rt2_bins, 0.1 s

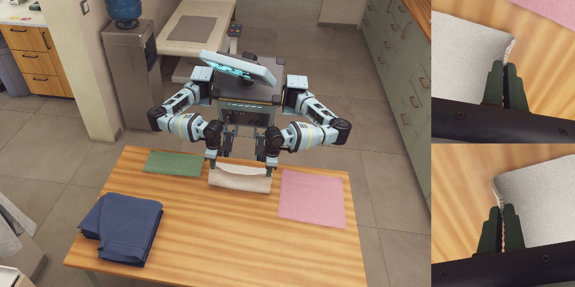R 501 -110 927, 9 0 -100, -99 8 -9, 5. L 504 150 927, 9 1 -100, 99 7 9, 4. Base. Camera 1484 76 2033, -71 -13 -69, -17 99 0

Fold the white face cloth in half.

0 119 128 126 127 126 132 240 119 128 126 129 125 124 254 128 128 128
